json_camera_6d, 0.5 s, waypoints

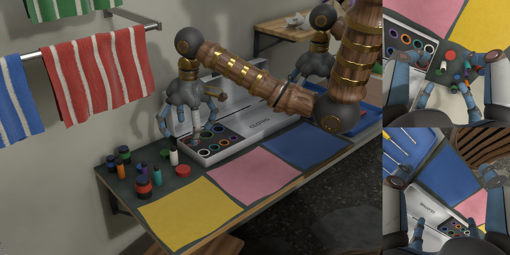R 417 -95 1261, 5 86 52, -80 34 -50, 195, tips 0 -110 179, 109 0 179, 0 109 179, -109 0 179. L -12 4 1140, -2 82 57, 31 55 -78, 110, tips 0 65 179, 64 0 179, 0 -64 179, -64 0 179. Base. Camera 1541, -5 -85 -52
{"right": {"position": [0.417, -0.095, 1.261], "rotation": [0.604, 0.387, -0.696, -0.795, 0.344, -0.499], "gripper": 0.195, "thumb": [0.000, -0.110, 0.179], "index": [0.109, 0.000, 0.179], "middle": [0.000, 0.109, 0.179], "ring": [-0.109, 0.000, 0.179]}, "left": {"position": [-0.012, 0.004, 1.140], "rotation": [0.950, -0.158, 0.270, 0.312, 0.546, -0.778], "gripper": 0.110, "thumb": [0.000, 0.065, 0.179], "index": [0.064, 0.000, 0.179], "middle": [0.000, -0.064, 0.179], "ring": [-0.064, 0.000, 0.179]}, "base": [0.000, 0.000, 0.000]}

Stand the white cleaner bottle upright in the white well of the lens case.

{"right": {"position": [0.417, -0.095, 1.262], "rotation": [0.604, 0.388, -0.696, -0.795, 0.344, -0.499], "gripper": 0.195, "thumb": [0.000, -0.110, 0.179], "index": [0.109, 0.000, 0.179], "middle": [0.000, 0.109, 0.179], "ring": [-0.109, 0.000, 0.179]}, "left": {"position": [-0.025, 0.005, 1.143], "rotation": [0.991, 0.091, -0.102, -0.136, 0.580, -0.803], "gripper": 0.111, "thumb": [0.000, 0.065, 0.179], "index": [0.065, 0.000, 0.179], "middle": [0.000, -0.065, 0.179], "ring": [-0.065, 0.000, 0.179]}, "base": [0.000, 0.000, 0.000]}
